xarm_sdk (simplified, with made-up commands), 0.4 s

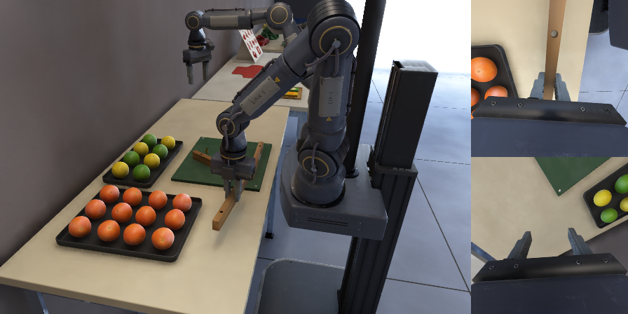R 561 -281 230, 0 0 -100, 50 86 0, 68. L 292 266 72, 0 0 -100, -99 12 0, 17. Base. Camera 116 1043 628, 19 -86 -48, -98 -22 1
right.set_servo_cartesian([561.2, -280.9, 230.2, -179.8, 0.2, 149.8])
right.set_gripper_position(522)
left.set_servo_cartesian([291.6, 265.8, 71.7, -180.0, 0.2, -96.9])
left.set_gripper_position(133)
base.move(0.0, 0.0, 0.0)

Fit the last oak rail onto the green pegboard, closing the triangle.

right.set_servo_cartesian([561.0, -280.9, 230.3, -179.9, 0.2, 149.8])
left.set_servo_cartesian([321.7, 152.9, 75.6, -179.9, -0.1, -113.7])
left.set_gripper_position(0)
base.move(-0.1, -0.1, 0.0)
